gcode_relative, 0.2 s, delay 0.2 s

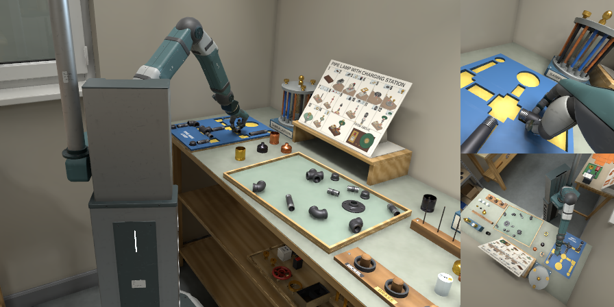R 528 -392 31, 29 13 -95, 41 -91 0, 6, tips 15 32 124, 15 62 125, 6 44 63. Base. Camera -1307 -174 743, 91 -9 -41, -9 -100 3

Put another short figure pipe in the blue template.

G91 G1 X0.0 Y0.0 Z0.0 A0.0 B0.0 C0.0 S5.3
M100 (thumb) -0.8 -10.1 2.7
M100 (index) -1.2 9.4 2.9
